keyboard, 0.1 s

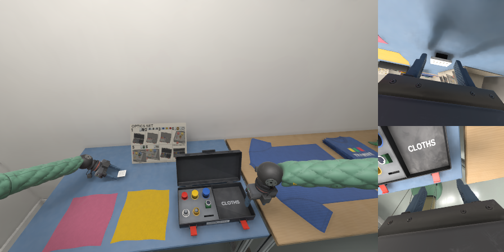R 306 654 344, 0 100 0, 99 0 11, 70. L -496 807 624, 70 70 12, -18 0 98, 64. Base. Camera 837, 0 55 83, 100 0 0

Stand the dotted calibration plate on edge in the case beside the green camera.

L> d2 f2
